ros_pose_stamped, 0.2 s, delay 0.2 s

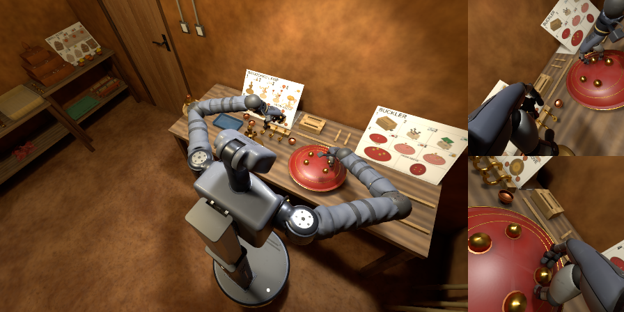R 595 -167 95, -1 -1 -100, 88 47 -1, 39, tips 15 20 125, 24 74 126, 6 74 126, -10 40 66, -21 39 60. L 490 130 312, 0 0 -100, -89 45 0, 29, tips 16 -17 107, 17 -77 108, 6 -44 74, -10 -40 66, -21 -39 60. Base. Camera -213 -275 1165, 41 44 -80, 60 -79 -12
right_pose: {position: {x: 0.5952, y: -0.1668, z: 0.0948}, orientation: {x: -0.513, y: -0.858, z: 0.004, w: 0.002}}
right_gripper: {position: 0.0394}
right_thumb: {thumb_x: 0.0150, thumb_y: 0.0197, thumb_z: 0.1245}
right_index: {index_x: 0.0240, index_y: 0.0743, index_z: 0.1259}
right_middle: {middle_x: 0.0063, middle_y: 0.0738, middle_z: 0.1257}
right_ring: {ring_x: -0.0098, ring_y: 0.0401, ring_z: 0.0658}
right_little: {little_x: -0.0214, little_y: 0.0387, little_z: 0.0599}
left_pose: {position: {x: 0.4900, y: 0.1300, z: 0.3119}, orientation: {x: 0.526, y: -0.850, z: 0.001, w: 0.000}}
left_gripper: {position: 0.0288}
left_thumb: {thumb_x: 0.0159, thumb_y: -0.0167, thumb_z: 0.1066}
left_index: {index_x: 0.0166, index_y: -0.0774, index_z: 0.1081}
left_middle: {middle_x: 0.0063, middle_y: -0.0435, middle_z: 0.0743}
left_ring: {ring_x: -0.0096, ring_y: -0.0401, ring_z: 0.0661}
left_little: {little_x: -0.0214, little_y: -0.0387, little_z: 0.0597}
base: {forward: 0.0000, left: 0.0000, turn_left: 0.000}

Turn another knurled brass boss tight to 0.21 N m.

right_pose: {position: {x: 0.5960, y: -0.1667, z: 0.0952}, orientation: {x: -0.284, y: -0.959, z: 0.002, w: 0.001}}
right_gripper: {position: 0.0397}
right_thumb: {thumb_x: 0.0147, thumb_y: 0.0195, thumb_z: 0.1244}
right_index: {index_x: 0.0240, index_y: 0.0742, index_z: 0.1259}
right_middle: {middle_x: 0.0063, middle_y: 0.0739, middle_z: 0.1257}
right_ring: {ring_x: -0.0099, ring_y: 0.0401, ring_z: 0.0651}
right_little: {little_x: -0.0212, little_y: 0.0387, little_z: 0.0600}
left_pose: {position: {x: 0.4901, y: 0.1300, z: 0.3118}, orientation: {x: 0.526, y: -0.850, z: 0.001, w: 0.000}}
left_thumb: {thumb_x: 0.0159, thumb_y: -0.0158, thumb_z: 0.1070}
left_index: {index_x: 0.0166, index_y: -0.0774, index_z: 0.1080}
left_middle: {middle_x: 0.0063, middle_y: -0.0435, middle_z: 0.0744}
left_ring: {ring_x: -0.0096, ring_y: -0.0402, ring_z: 0.0662}
left_little: {little_x: -0.0213, little_y: -0.0387, little_z: 0.0598}
base: {forward: -0.0001, left: 0.0000, turn_left: 0.000}
